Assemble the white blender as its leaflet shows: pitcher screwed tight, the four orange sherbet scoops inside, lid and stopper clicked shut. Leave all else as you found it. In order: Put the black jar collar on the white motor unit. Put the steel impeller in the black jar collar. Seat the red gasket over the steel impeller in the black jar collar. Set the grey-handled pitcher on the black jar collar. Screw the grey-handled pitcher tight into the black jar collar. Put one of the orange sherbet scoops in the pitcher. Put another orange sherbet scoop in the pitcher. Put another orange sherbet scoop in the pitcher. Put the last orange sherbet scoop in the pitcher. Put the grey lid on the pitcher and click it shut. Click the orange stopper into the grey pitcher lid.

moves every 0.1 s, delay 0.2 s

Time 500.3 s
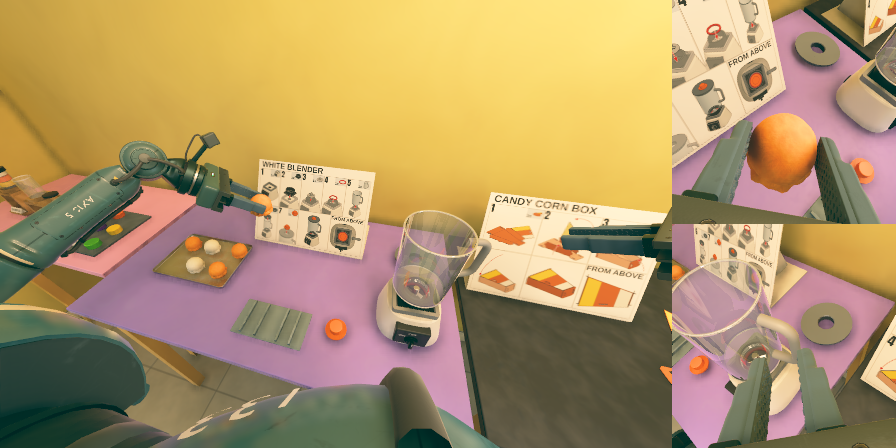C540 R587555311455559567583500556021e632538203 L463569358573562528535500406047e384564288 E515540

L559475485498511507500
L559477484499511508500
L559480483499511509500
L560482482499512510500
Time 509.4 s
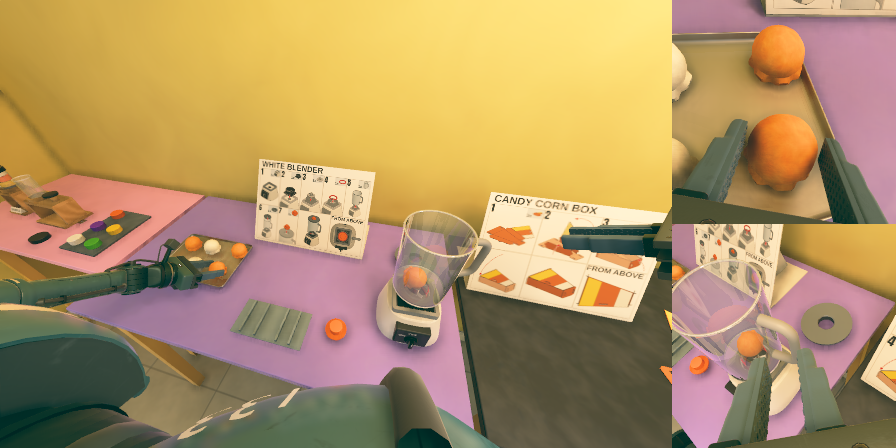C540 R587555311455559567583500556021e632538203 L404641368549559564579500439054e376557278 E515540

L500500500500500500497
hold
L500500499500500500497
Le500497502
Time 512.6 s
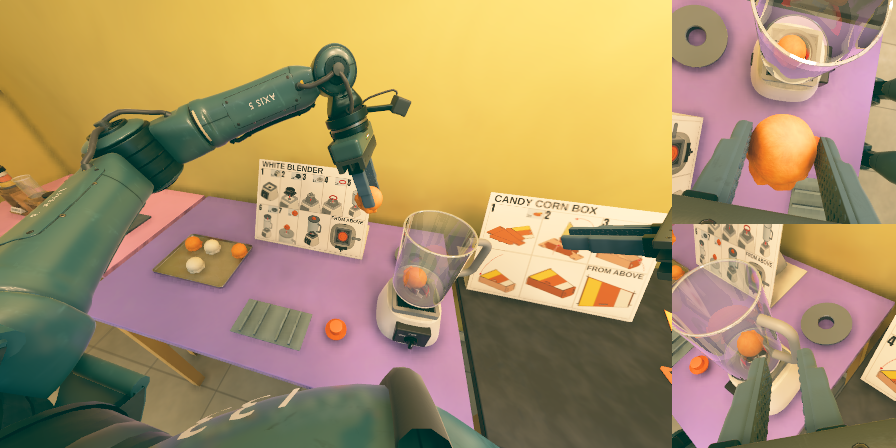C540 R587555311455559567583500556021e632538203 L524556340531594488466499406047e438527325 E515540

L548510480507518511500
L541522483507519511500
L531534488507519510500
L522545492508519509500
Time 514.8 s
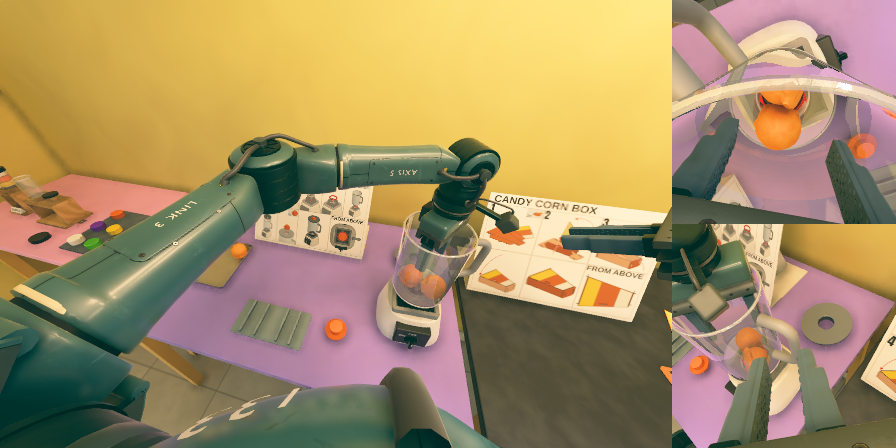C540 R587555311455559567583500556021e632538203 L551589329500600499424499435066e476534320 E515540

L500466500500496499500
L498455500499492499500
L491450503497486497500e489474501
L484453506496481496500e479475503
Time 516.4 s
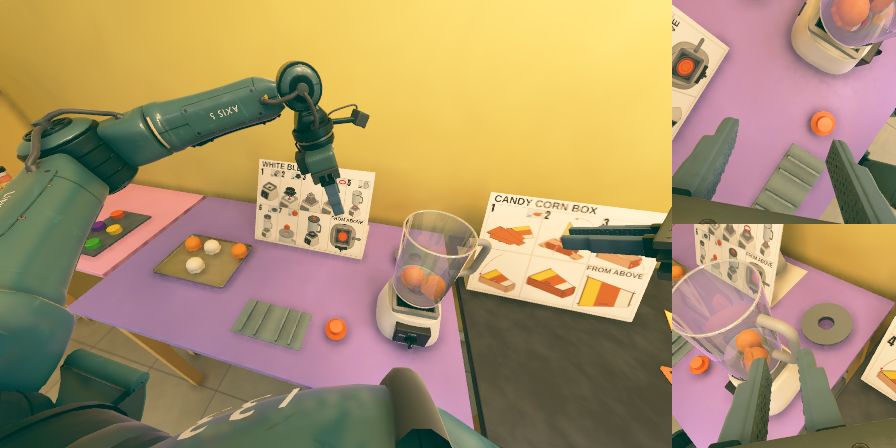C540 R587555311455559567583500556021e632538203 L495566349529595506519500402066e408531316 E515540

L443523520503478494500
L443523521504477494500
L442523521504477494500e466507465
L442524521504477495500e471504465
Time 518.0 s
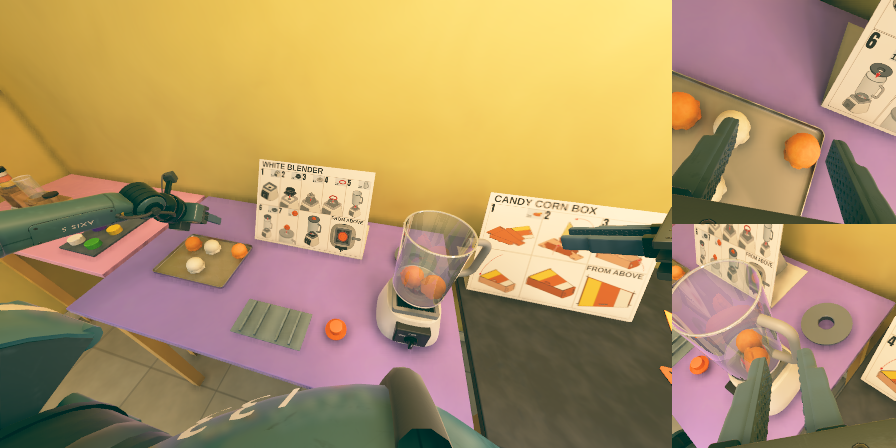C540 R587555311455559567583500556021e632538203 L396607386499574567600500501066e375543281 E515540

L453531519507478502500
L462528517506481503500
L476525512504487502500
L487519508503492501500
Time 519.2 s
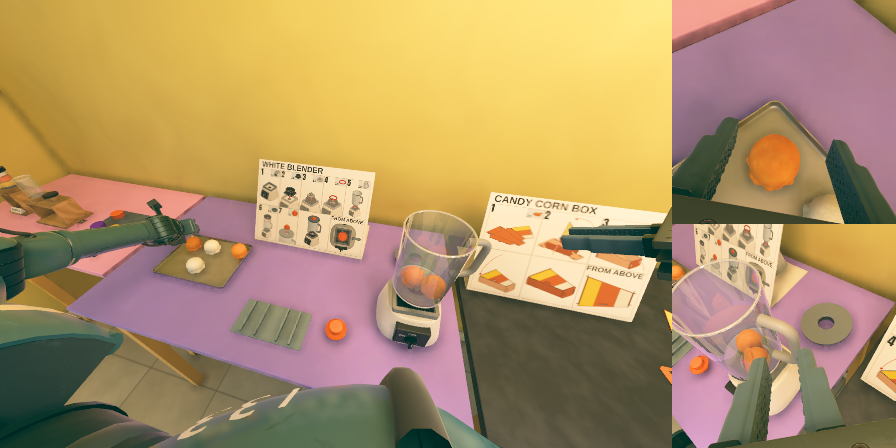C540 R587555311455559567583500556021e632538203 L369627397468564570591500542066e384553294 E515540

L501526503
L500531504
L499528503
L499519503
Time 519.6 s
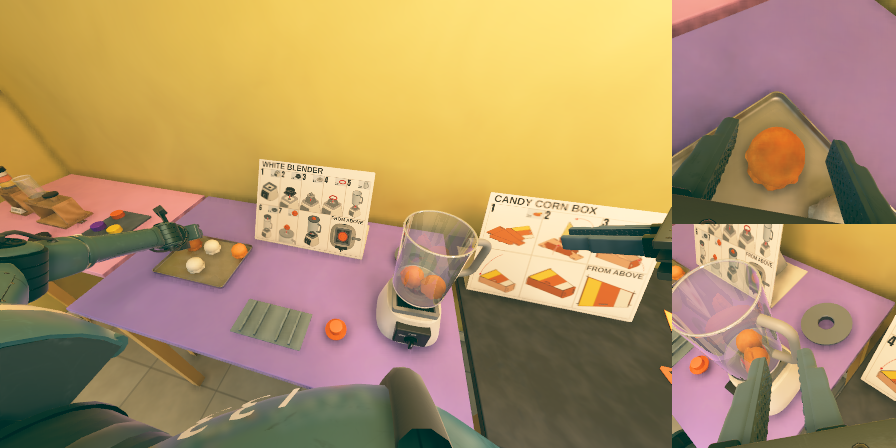C540 R587555311455559567583500556021e632538203 L369637398467564569590500543066e389560297 E515540

L500509501
L500503500
hold
hold
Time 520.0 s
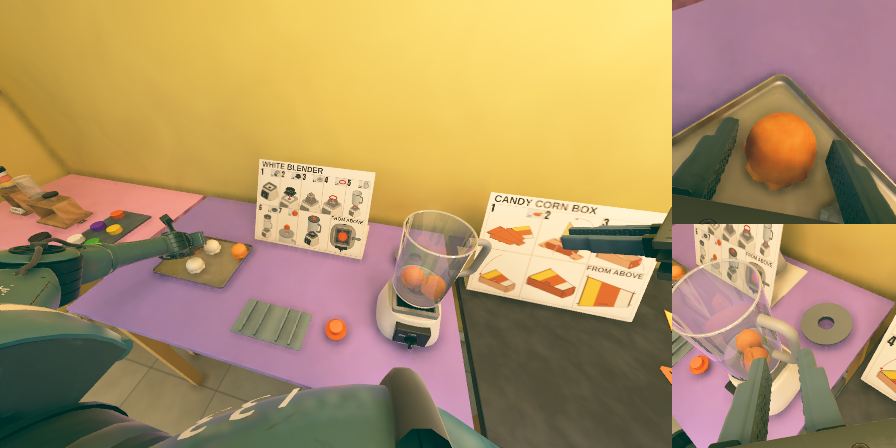C540 R587555311455559567583500556021e632538203 L369642398467564569590500543066e392564299 E515540

L501500500500500500497
L501500500500500500496
L500500500
L499500500500500500497
hold
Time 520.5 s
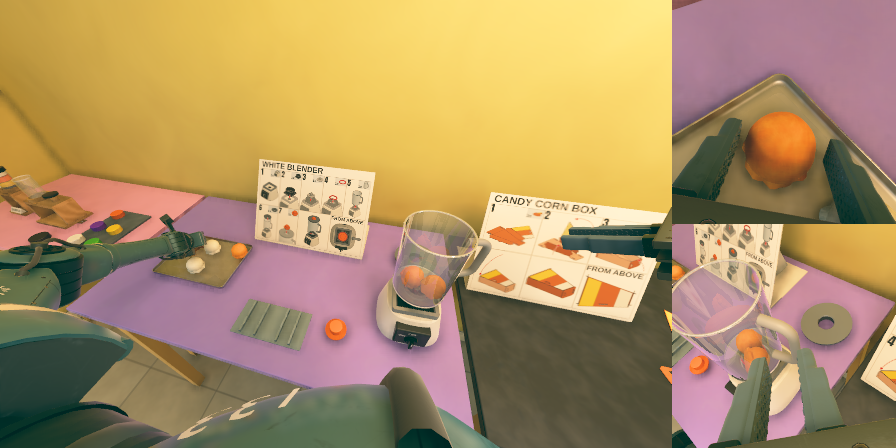C540 R587555311455559567583500556021e632538203 L369642398467564569590500543062e392564299 E515540

L500500500500500500497
hold
L501500500500500500497
hold
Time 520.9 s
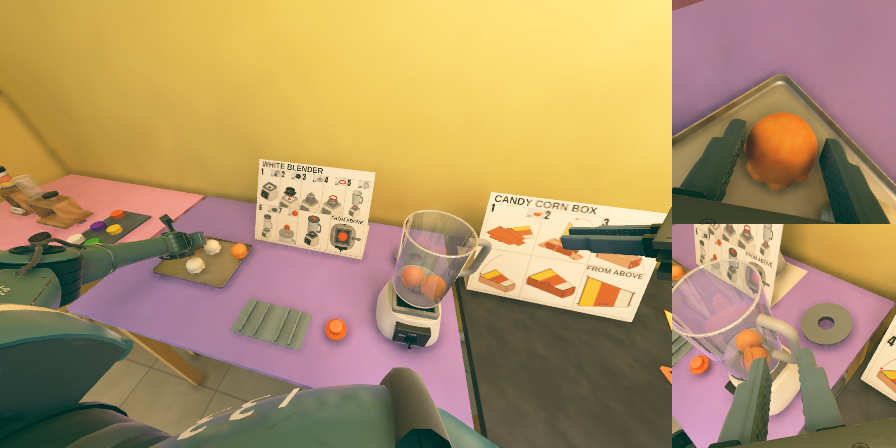C540 R587555311455559567583500556021e632538203 L369642398467564569590500543056e392564299 E515540

L500500500500500500497
hold
L500500500500500500497
hold
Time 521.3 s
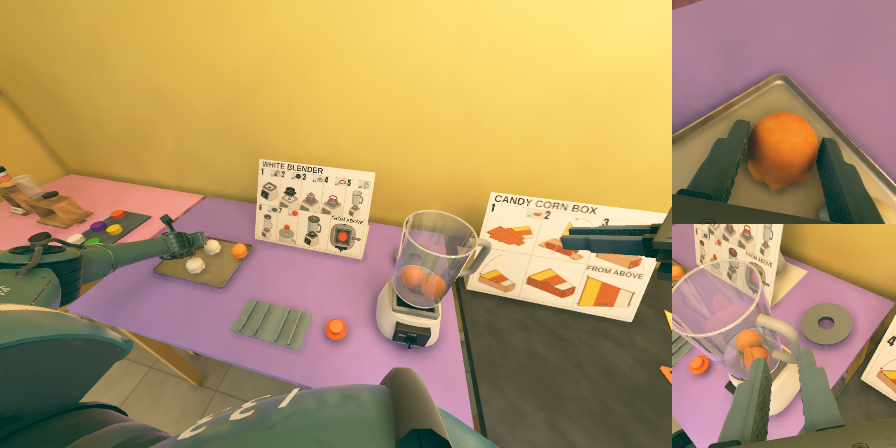C540 R587555311455559567583500556021e632538203 L369642398467564569590500543050e392564299 E515540

hold
L500498500
L500490500499500499500
L501480500497500499500
L506471499493499497500e490472500
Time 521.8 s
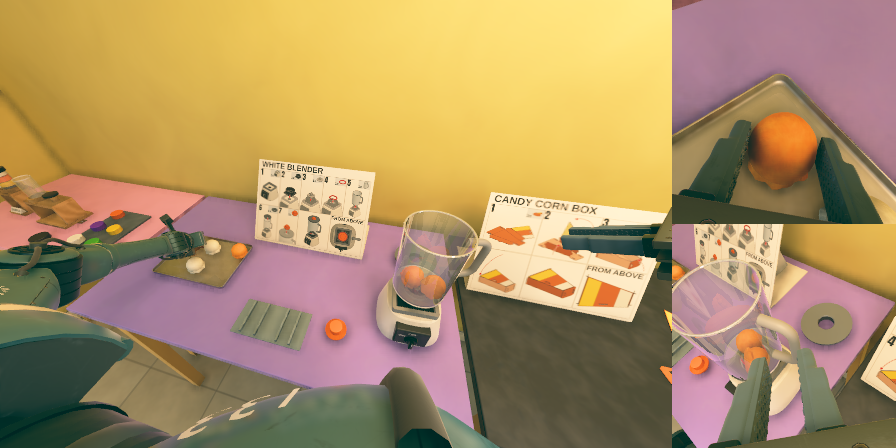C540 R587555311455559567583500556021e632538203 L370641398467565569590500543049e392562299 E515540

L516466497488499494500
L530462494483500491500
L543461490480500490500
L551461488480500490500
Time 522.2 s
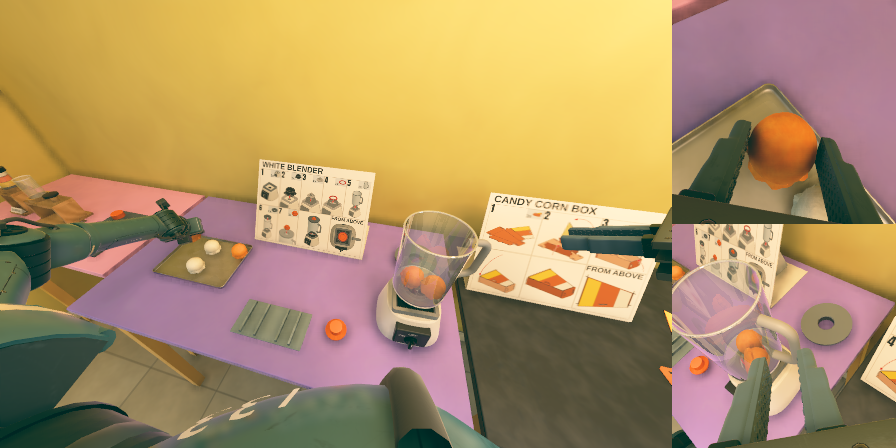C540 R587555311455559567583500556021e632538203 L376627397472577557590500544049e388551298 E515540

L555463486481500490500
L556466484483500491500
R500500500 L557467482484500492500
L557468480485499493500
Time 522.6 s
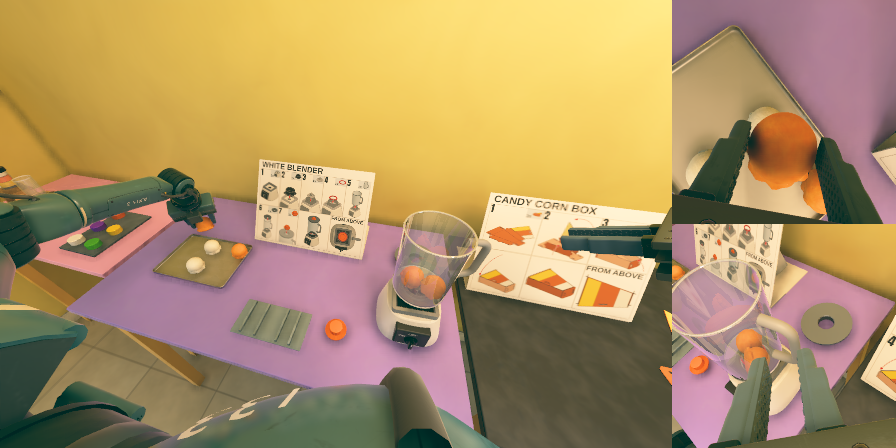C540 R587556311455559567583500556021e632538203 L398611391484592535590500543049e389544301 E515540

L557469479486499493500e512486514
L557469477488499494500
L557469477489499495500
L557471476490499495500
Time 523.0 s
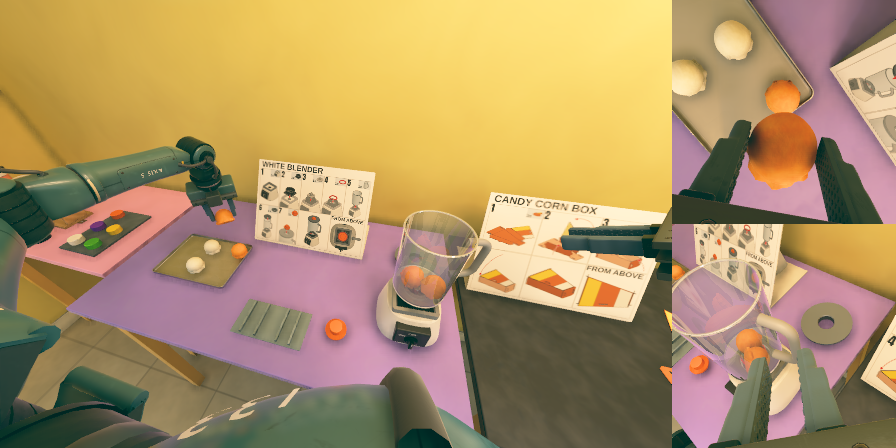C540 R587555311455559567583500556021e632538203 L421598382493598516590500544049e393538305 E515540

L556472475491500495500
L556471475492500496500
L555472475492499497500
L556472474493499497500
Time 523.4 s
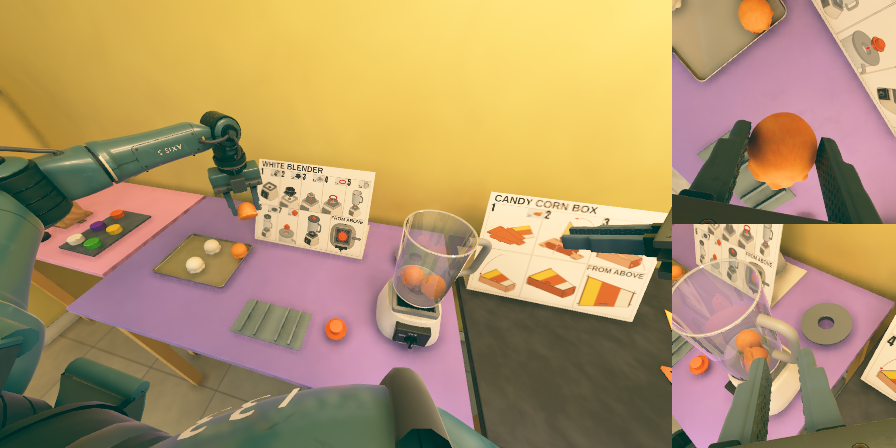C540 R587555311455559567583500556021e632538203 L445585371499600503590499544049e399535311 E515540

L556473473495500497500
L555474474496500498500
L554474474496500498500e527486513
L555475474
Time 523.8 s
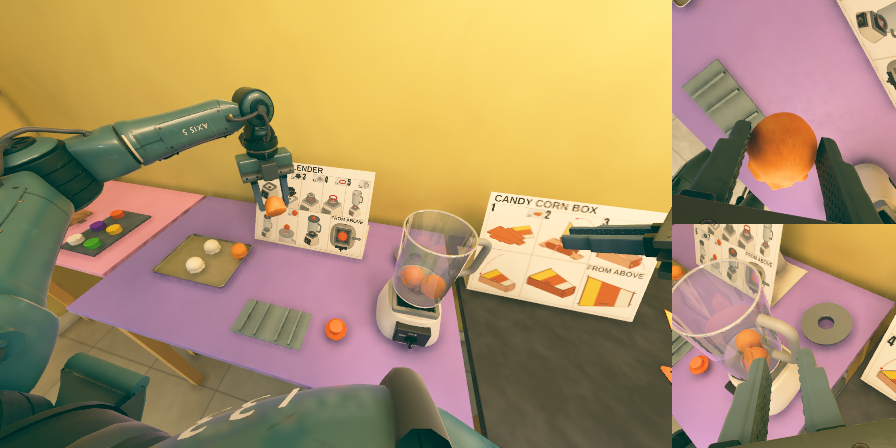C540 R587555311455559567583500556021e632538204 L468574360503600495589500545049e409531317 E515540

L555476474498500499500
L556477474
L556477475
L557479476501499500500
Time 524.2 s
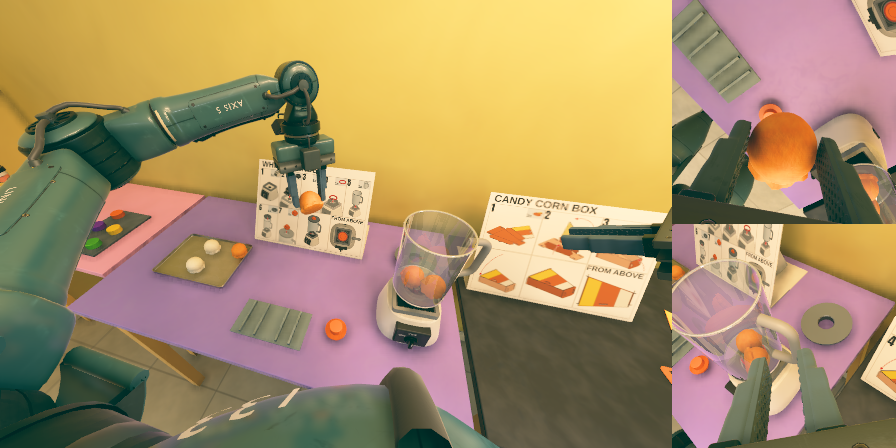C540 R587555311455559567583500556021e632538203 L492564349504600492589500545049e423525322 E515540

L557481477502499500500
L558484478503500501500
L559488479503500501500
L560495481504500502500
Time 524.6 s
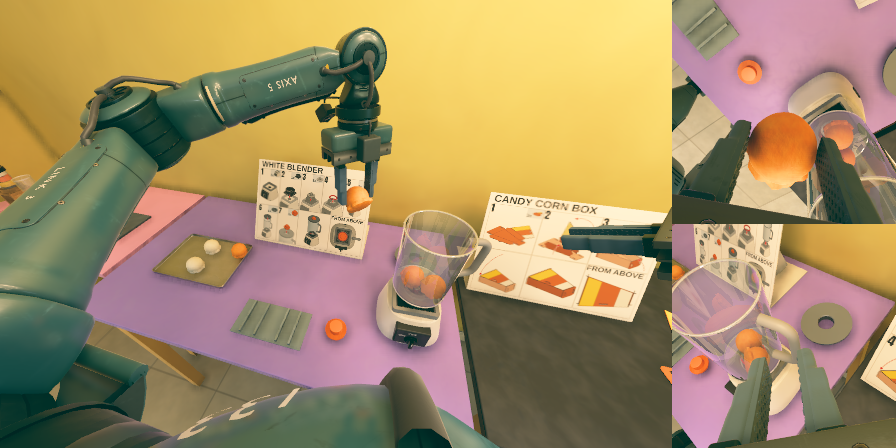C540 R587555311455559567583500556021e632538203 L516556338503600494589500545049e443519324 E515540

L559503484505500502500
L552514488504500501500
L542524491503500501500
L530538495
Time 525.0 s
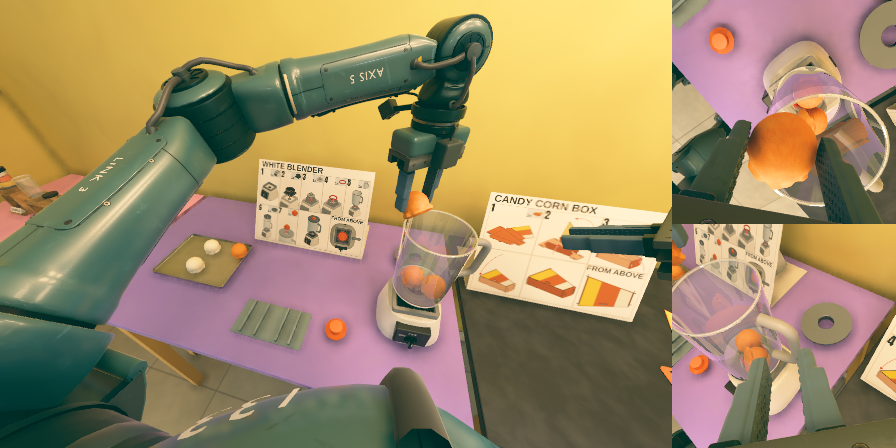C540 R587555311455559567583500556021e632538204 L540557331500600500589500546049e467516320 E515540

L521548498500500499500
L511552500
L504549500499500499500
L501537499
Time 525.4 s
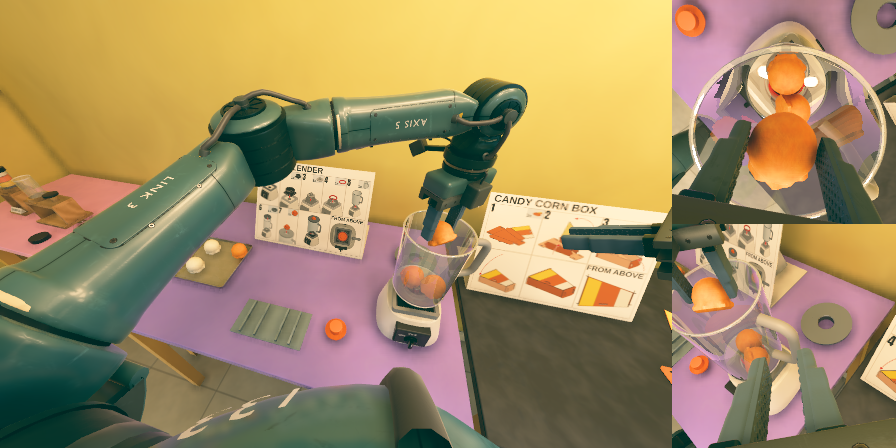C540 R587555311455559567583500556021e632538203 L550575330500600500589500546049e476525319 E515540

L500524500
L500512500
L499504500
hold
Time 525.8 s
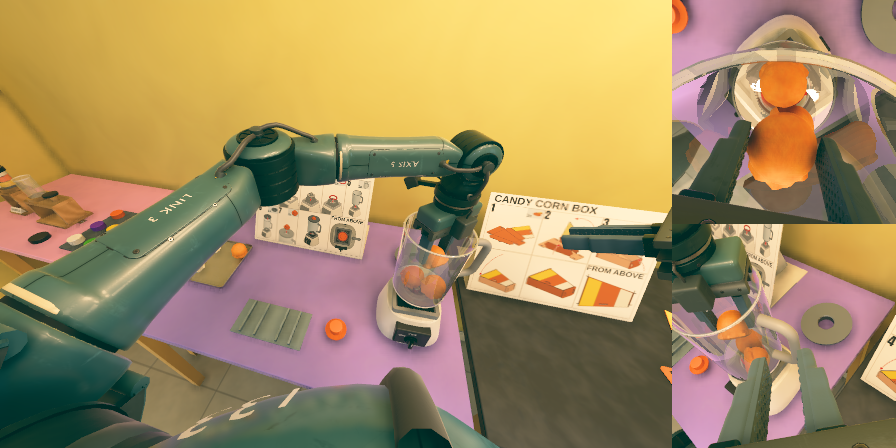C540 R587555311455559567583500556021e632538203 L550587329500600500589500546049e476531320 E515540

hold
L500500500500500500517
hold
hold
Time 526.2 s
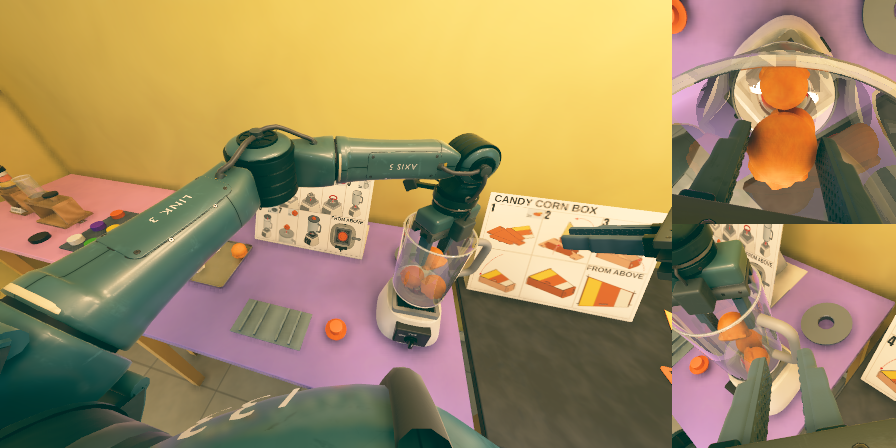C540 R587555311455559567583500556021e632538203 L550587329500600500589500546053e476531320 E515540

hold
L500498500
L500490500
L500479500
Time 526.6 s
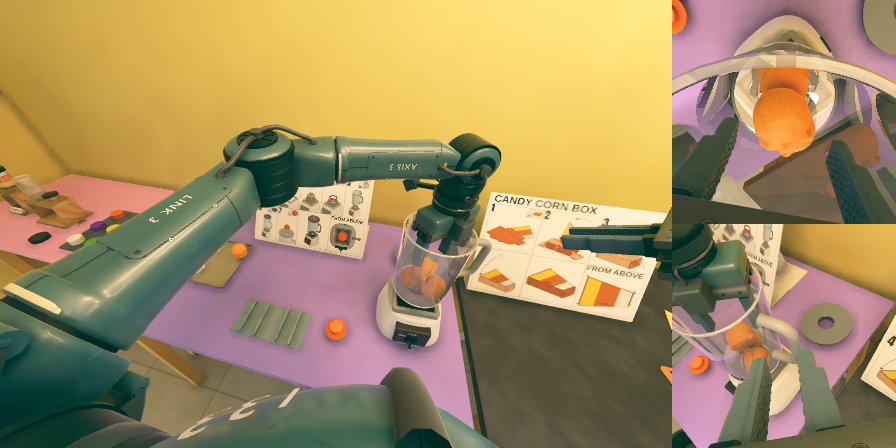C540 R587555311455559567583500556021e632538203 L550587329500600500589500546066e476531320 E515540

L499465501502502501500
L497455503504505502500
L491451507505508502500
L484455512506511503500
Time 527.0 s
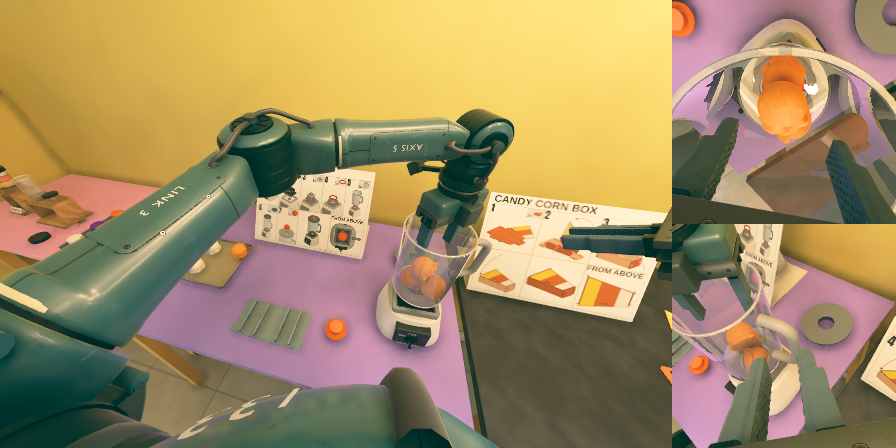C540 R587555311455559567583500556021e632538203 L550573330499600503590500543066e476524319 E515540

L474466520507514503500
L465477526508515502500
L456489533507515502500
L450498537507515502500
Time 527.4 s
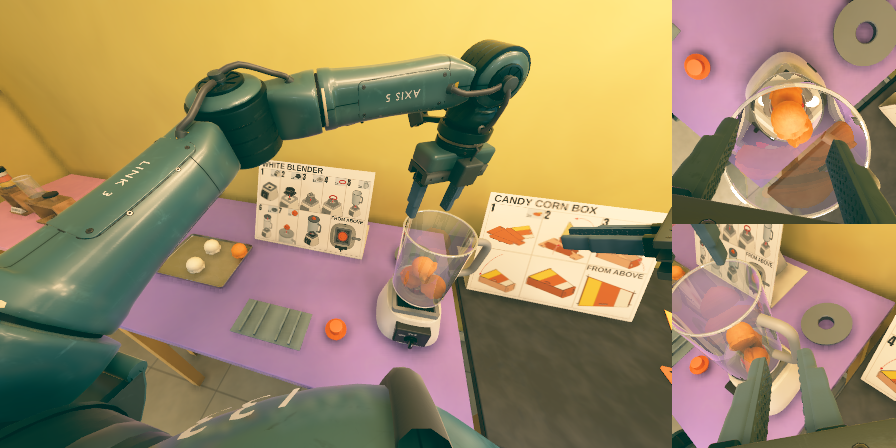C540 R587555311455559567583500556021e632538204 L539558338497599514597499525066e467515320 E515540

L448507539507514501500
L448512539507513500500
L448516537507512500500
L448518536507512501500
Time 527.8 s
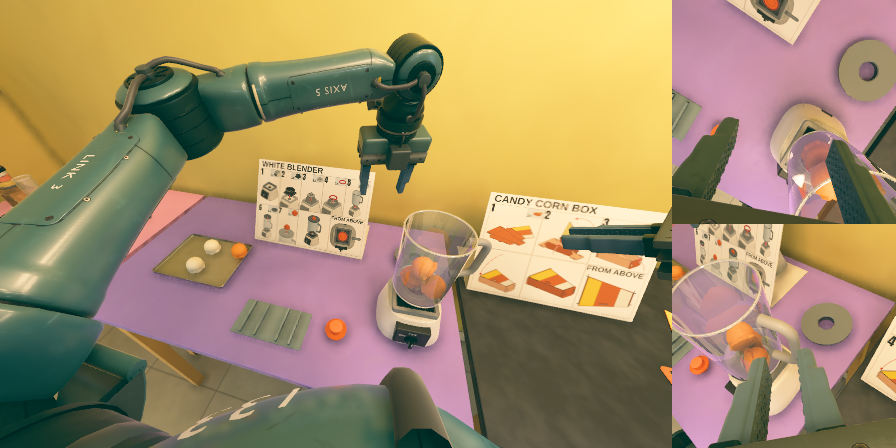C540 R587555311455559567583500556021e632538203 L518560354500597524600499504066e446517323 E515540

L448520534507511500500
L449522533507511499500e449514491
L448523532508510499500
L448524530508510499500
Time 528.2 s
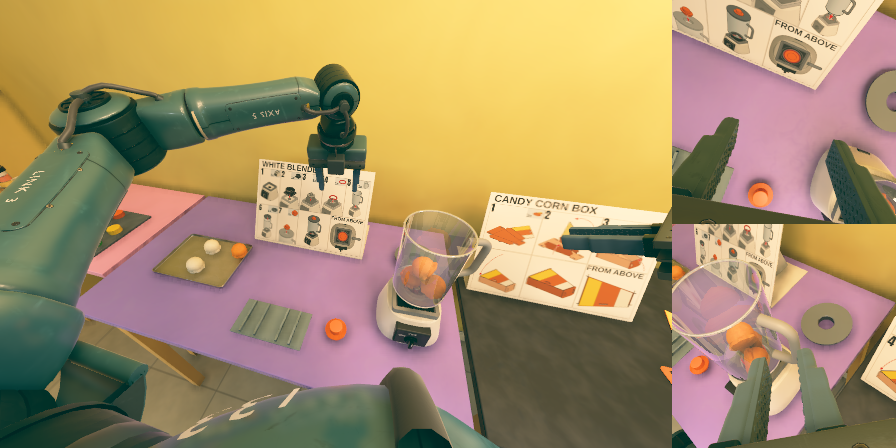C540 R587555311455559567583500556021e632538203 L496568369505594534599499487066e424523322 E515540

L448526527508509498500
L448527525509509498500
L448529522509509498500
L447530520509509497500
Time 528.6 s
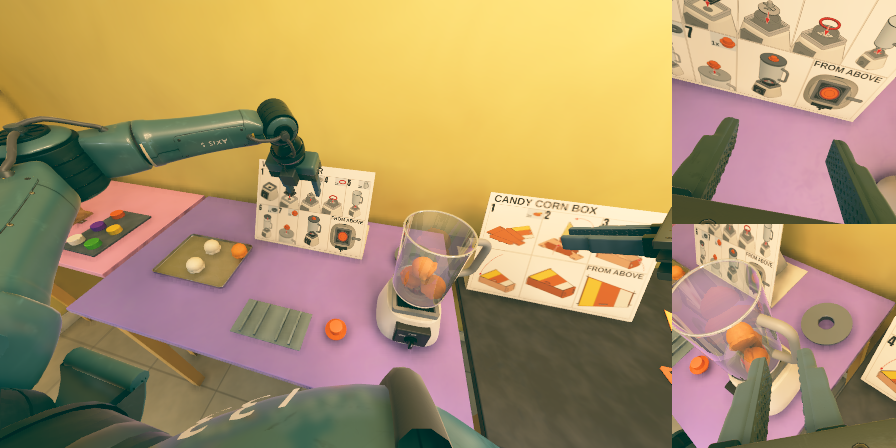C540 R587555311455559567583500556021e632538203 L474579381513589544596499473066e405531314 E515540

L447531518510508496500e465516472
L447532515510508496500e469513471
L448533510510508496500e473511472
L449534507510507496500
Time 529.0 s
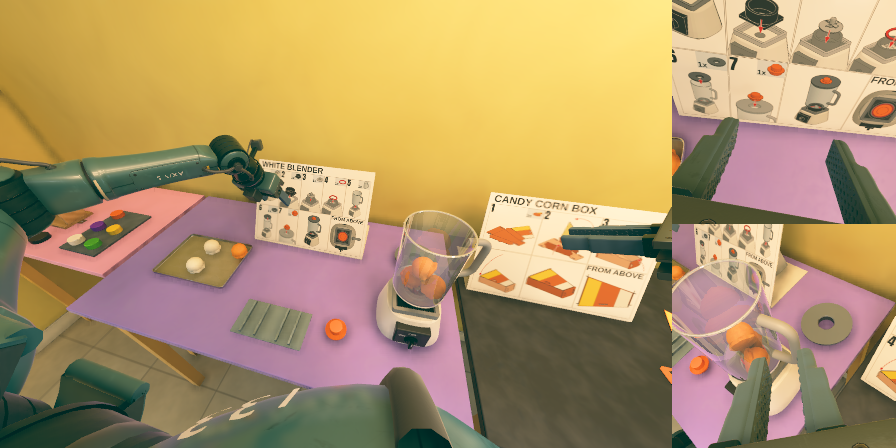C540 R587555311455559567583500556021e632538203 L452592389523581554592499461066e390538303 E515540

L451535504509506495500
L454535500509506495500
L460531498508506496500
L468526497507505497500
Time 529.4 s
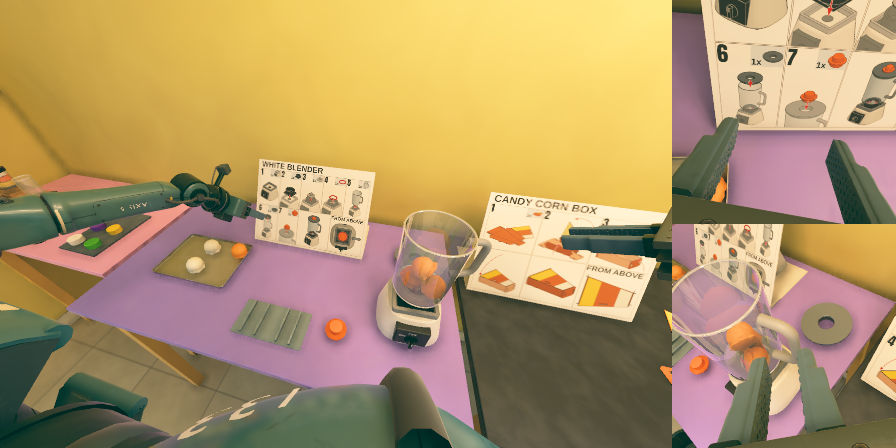C540 R587555311455559567583500556021e632538203 L431607391534572561588499453066e382543293 E515540

L475523496506503497500
L478522495505503497500
L480522495505503497500
L483523495505503497500
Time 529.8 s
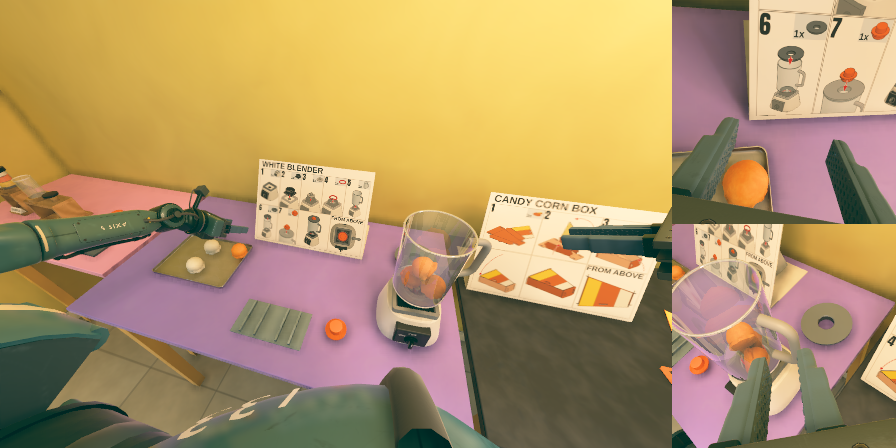C540 R587555311455559567583500556021e632538203 L419617389540564565585499448066e379548288 E515540

L489522496504503498500
L494518498503503499500
L497510499502502499500
hold
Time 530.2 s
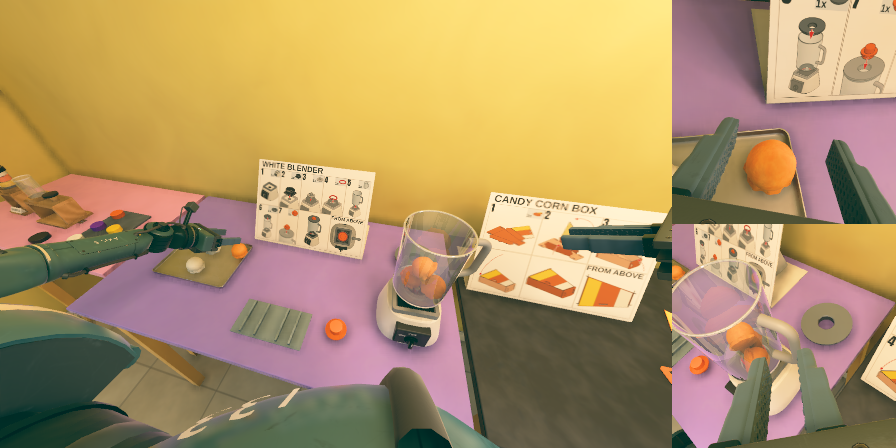C540 R587555311455559567583500556021e632538203 L413626388545559567583500445066e380556286 E515540

hold
hold
L501508501
L502516502
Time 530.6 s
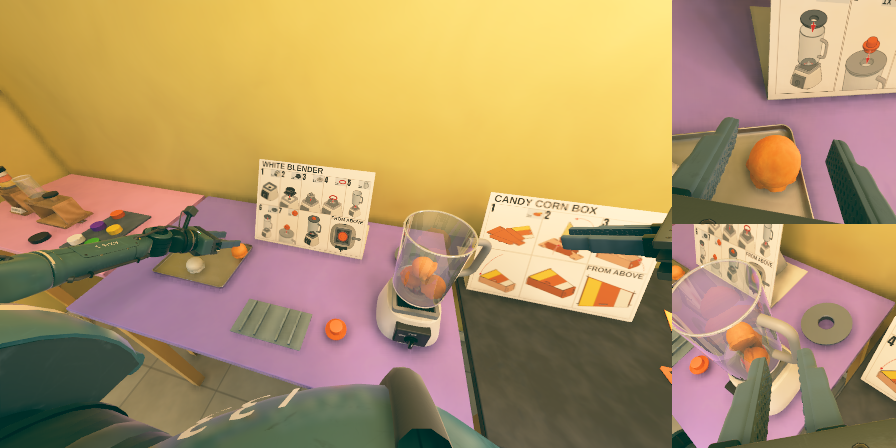C540 R587555311455559567583500556021e632538203 L413627387545559567583500444066e380557286 E515540

L504525502
L504528503
L504526503500500501500
L502518502
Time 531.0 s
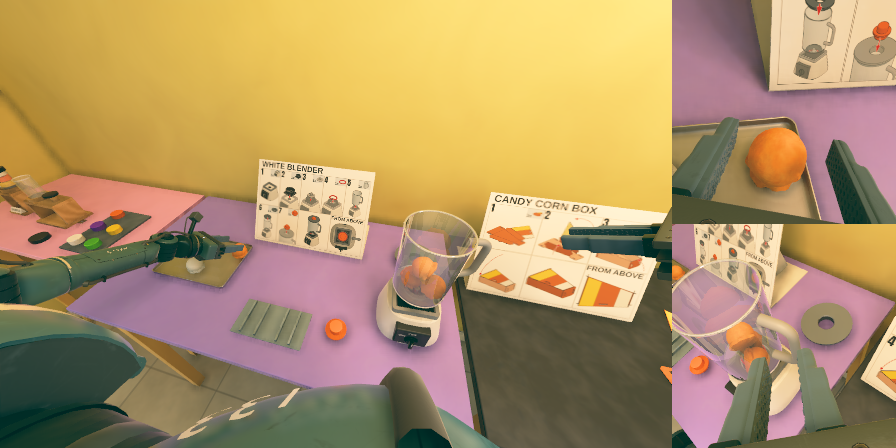C540 R587555311455559567583500556021e632538203 L414636388546559567583499444066e384564288 E515540

L501509501
hold
hold
hold
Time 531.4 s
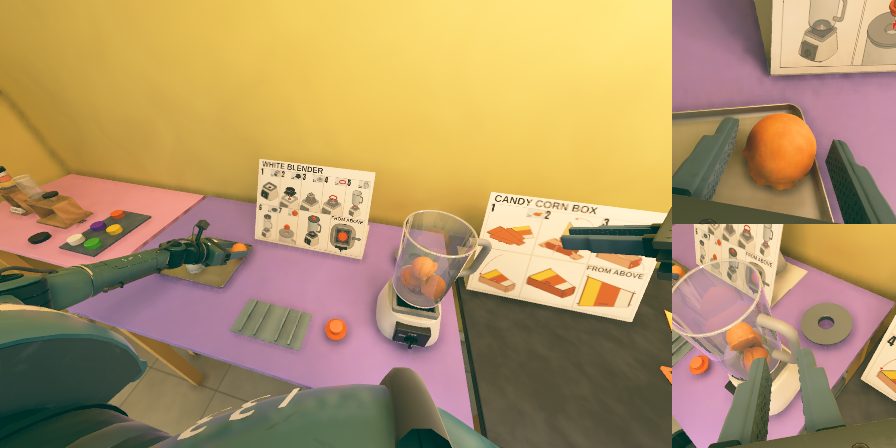C540 R587555311455559567583500556021e632538203 L415641389545559567583500444066e387568289 E515540

L500500500500500500497
L500500500500500500496
L500500500500500500497
hold
L500500500500500500497
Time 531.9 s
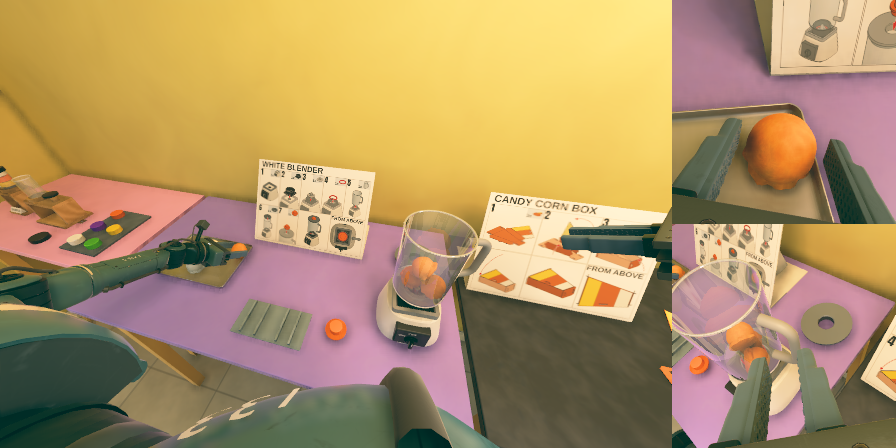C540 R587555311455559567583500556021e632538203 L415641389545559567583500444060e387568289 E515540

hold
L500500500500500500497
hold
L500500500500500500497
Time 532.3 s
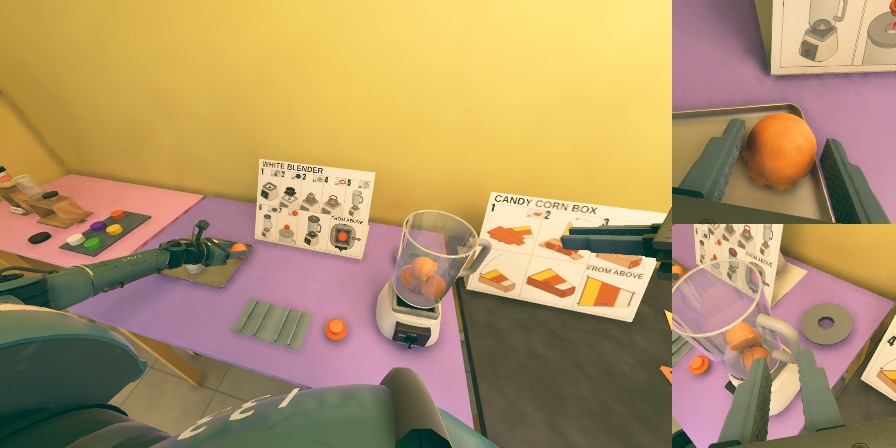C540 R587555311455559567583500556021e632538203 L415641389545559567583500444054e387568289 E515540

hold
L500500500500500500497
hold
hold
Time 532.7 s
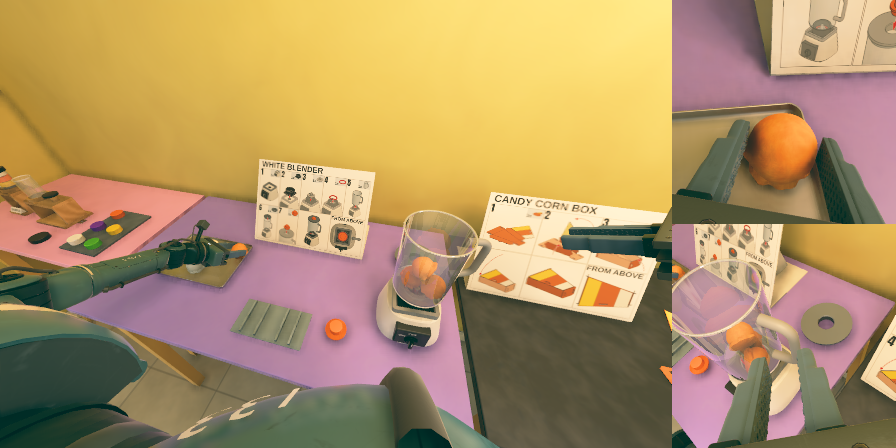C540 R587555311455559567583500556021e632538203 L415641389545559567583500444049e387568289 E515540

L500500500500500500497
L500494500
L500485500499501500500
L505472499497505502500
L514462496494510505500
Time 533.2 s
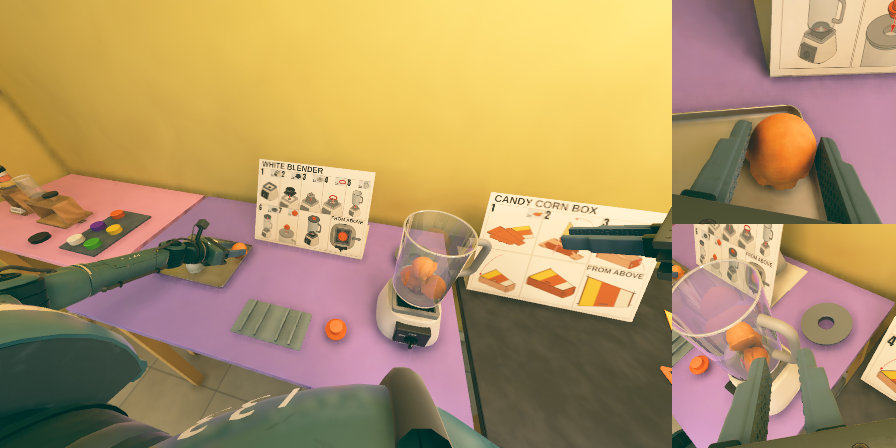C540 R587555311455559567583500556021e632538203 L415639389545559566583500444048e385566289 E515540

L524455492491512507500
L534454489490513508500
L541455487491513508500
L545456487492512508500
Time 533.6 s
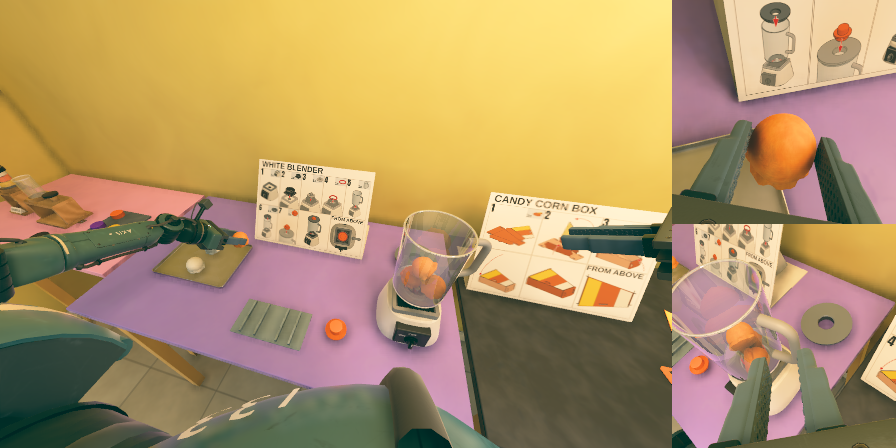C540 R587555311455559567583500556021e632538203 L424621386549570552572500431048e382551291 E515540

L547458486492511508500
L548459486493511508500
L549460486494511507500e511485516
L550460485495510507500
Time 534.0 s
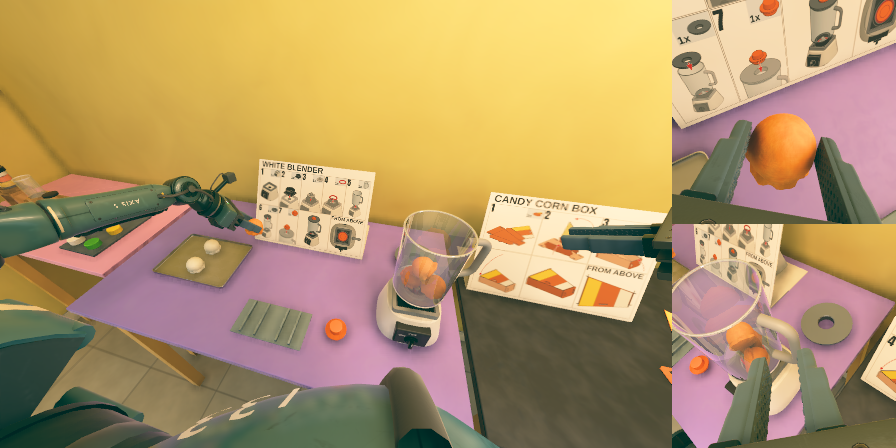C540 R587555311455559567583500556021e632538203 L444603380547581535560500420048e384544295 E515540

L550461484495510507500
L550462483496510507500
L551463482496509507500
L551463481496509507500
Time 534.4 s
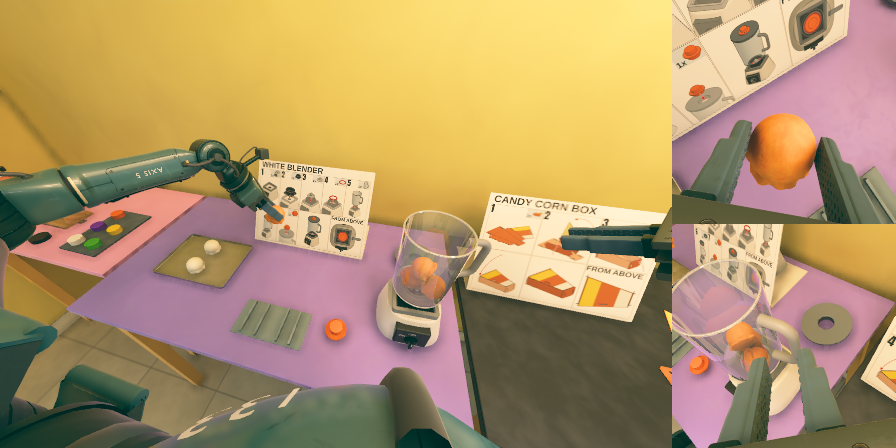C540 R587555311455559567583500556021e632538203 L465587373542588523547500412048e391538304 E515540

L551464480496509507500e533479524
L550466480497509507500e537477523
L551468479497509507500e542478522
L552469478497509507500e547477520
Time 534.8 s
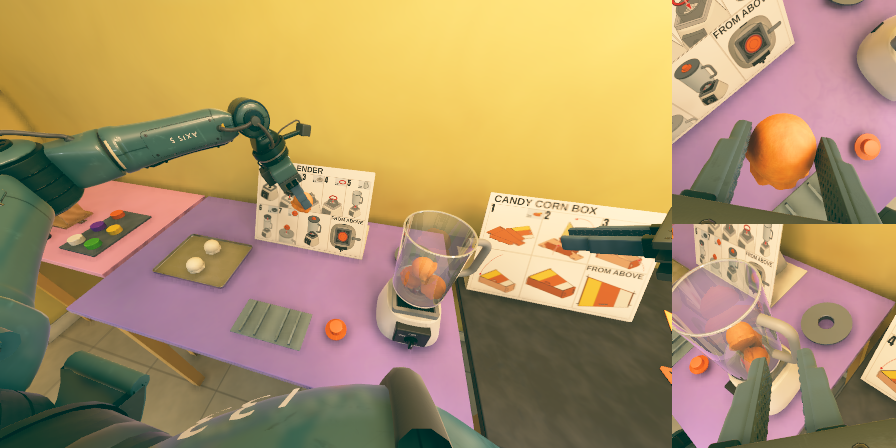C540 R587555311455559567583500556021e632538203 L486572364535593513535500406048e405529315 E515540

L553471477498509507500
L553473475498509507500
L554477473498509507500
L555480473499509508500
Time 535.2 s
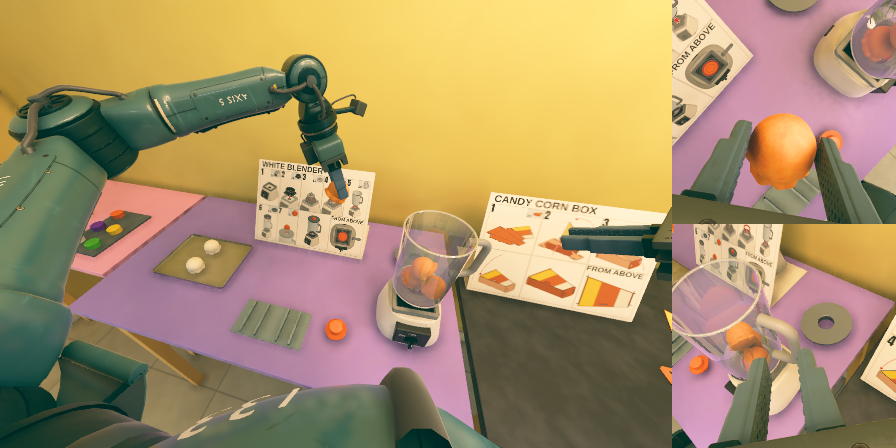C540 R587555311455559567583500556021e632538203 L508559354526596506523500403048e426520322 E515540

L555486471499509508500
L555494469499509508500
L552505470499510507500
L547516472500509507500
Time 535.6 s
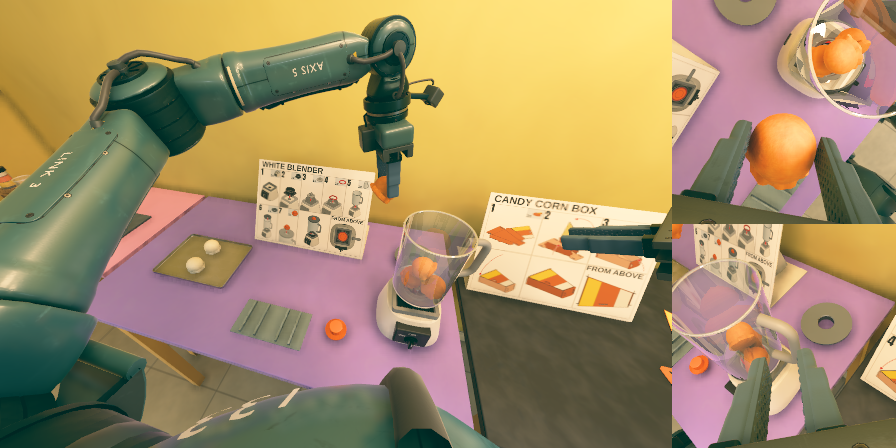C540 R587555311455559567583500556021e632538203 L532553342514599501510500400048e452514322 E515540

L539527477500508507500
L528537482500508506500
L517545489500507505500
L507548495501504503500
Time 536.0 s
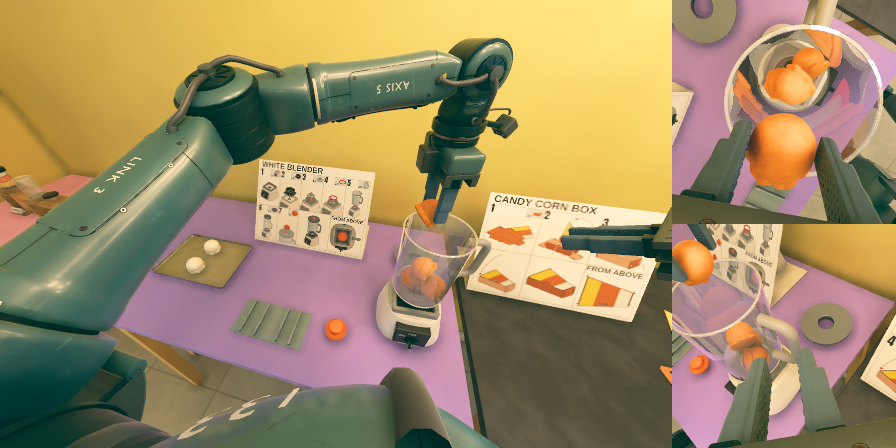C540 R587555311455559567583500556021e632538203 L548564331504600500497500400048e473517318 E515540

L502542498500502501500
L500531499500501500500
L500518500
hold
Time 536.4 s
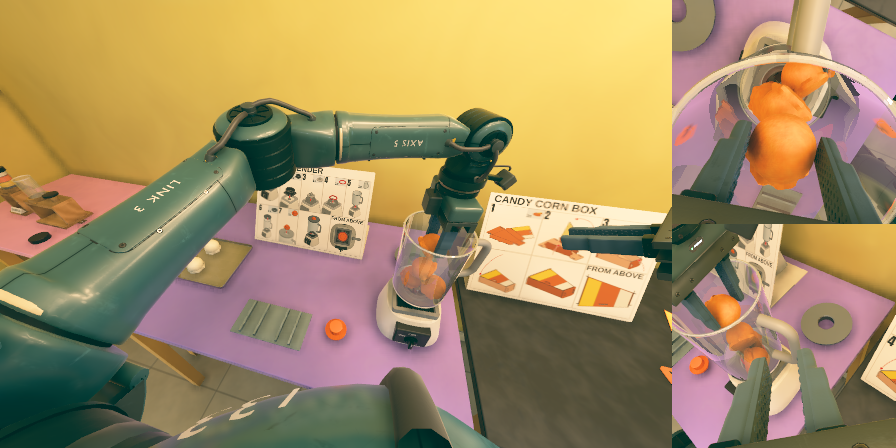C540 R587555311455559567583500556021e632538203 L550581330500600500493500400048e476525319 E515540

hold
hold
hold
L500500500500500500510
hold
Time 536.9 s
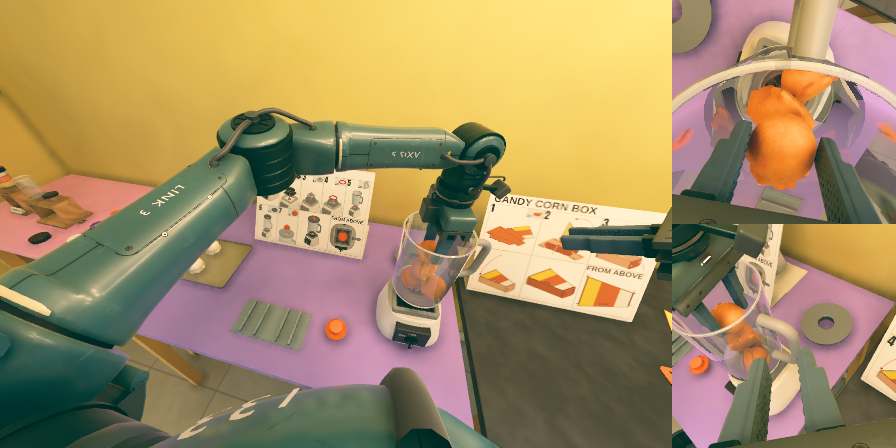C540 R587555311455559567583500556021e632538203 L550583330501600500493500400048e476526319 E515540

hold
hold
L500498500
L500490500
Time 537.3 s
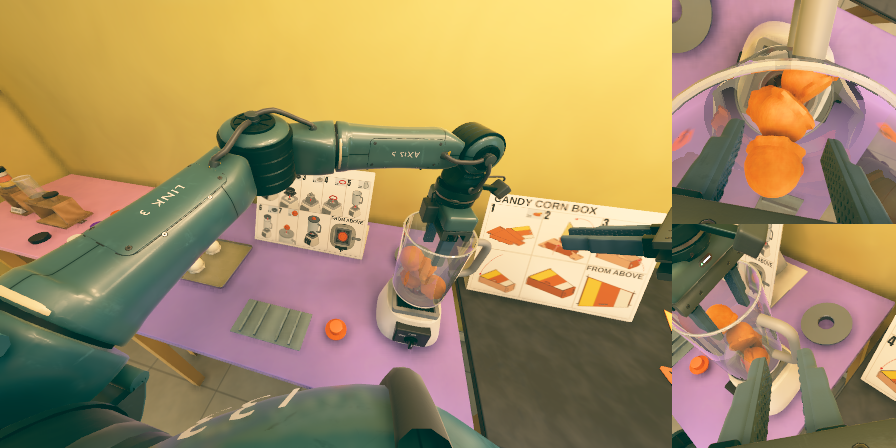C540 R587555311455559567583500556021e632538203 L550583330501600500493500400058e476526319 E515540

L500480500
L500468501500498497500
L498460503500497493500e485479501
L492457509499495486500
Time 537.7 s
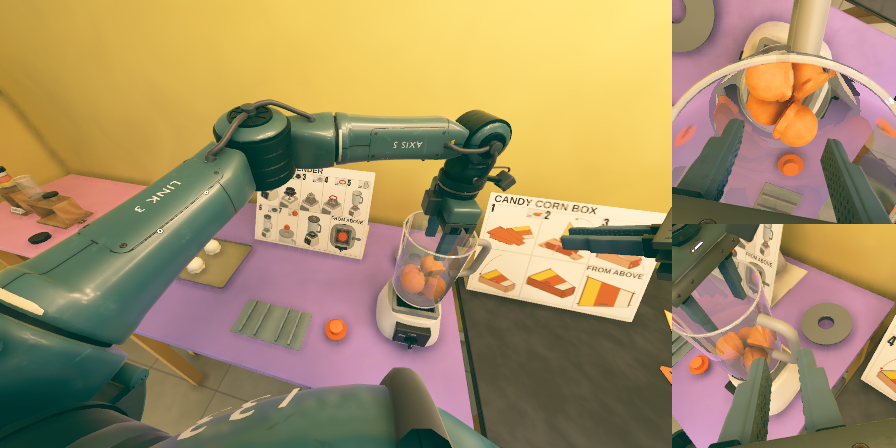C540 R587555311455559567583500556021e632538203 L550575330502600500494500400058e475523319 E515540

L485459517499493480500
L478467528500492476500
L475476537501492474500
L475485546502491474500
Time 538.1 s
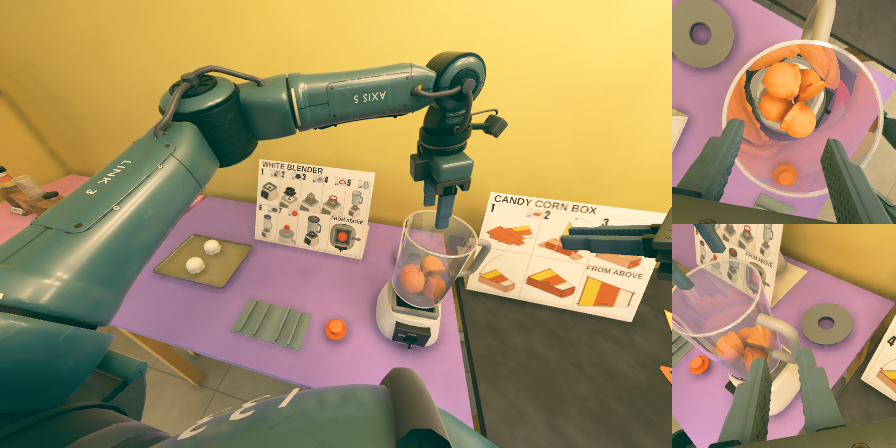C540 R587555311455559567583500556021e632538203 L545558337528596501503500400058e456518323 E515540

L475491552502491475500
L477495551503493477500
L479496544503494480500
L485495532502495486500
